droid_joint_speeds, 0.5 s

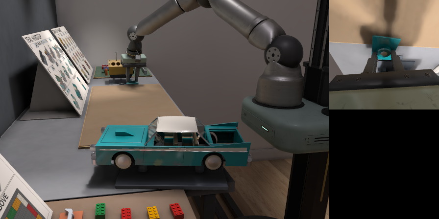R joints 63 54 27 72 -40 47 -125, 488 -539 33, 8 -28 -96, 98 19 3, 32. Torso joints 457. Base. Camera 581 886 323, -17 -94 -30, -98 17 0

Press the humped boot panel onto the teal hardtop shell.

[-0.10, -0.42, -0.07, 0.56, 0.27, -0.06, 0.80, 1.00, 0.000, 0.000, 0.000, 0.000]
